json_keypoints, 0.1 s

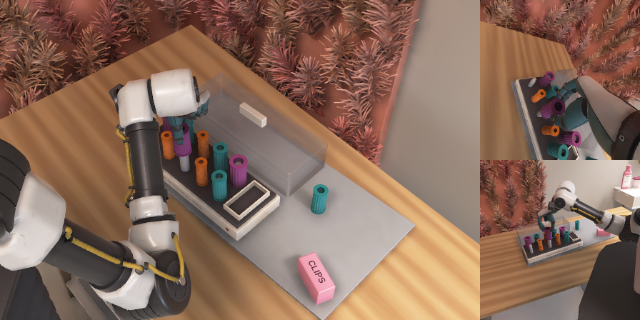R 457 -335 984, 0 1 -100, 100 -1 0, 29, tips 15 21 124, 24 66 126, 6 64 125, -10 42 56, -22 42 51. Base. Camera -393 -491 1875, 66 3 -75, 5 -100 1
{"arm": {"points": [457.0, -335.8, 1104.0, 432.3, -334.8, 984.0, 481.1, -335.1, 983.9], "thumb": [14.8, 21.1, 124.4], "index": [23.5, 65.7, 125.6], "middle": [6.5, 64.0, 125.4], "ring": [-10.4, 42.2, 56.1], "little": [-21.8, 41.7, 50.9]}, "base": [0.0, 0.0, 0.000]}

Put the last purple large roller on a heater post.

{"arm": {"points": [457.9, -337.3, 1093.5, 441.2, -335.8, 973.4, 475.0, -336.0, 973.5], "thumb": [16.9, 43.1, 119.3], "index": [22.1, 54.0, 122.6], "middle": [6.1, 55.1, 122.1], "ring": [-10.6, 42.0, 56.0], "little": [-21.2, 41.0, 51.0]}, "base": [0.2, 0.1, 0.001]}
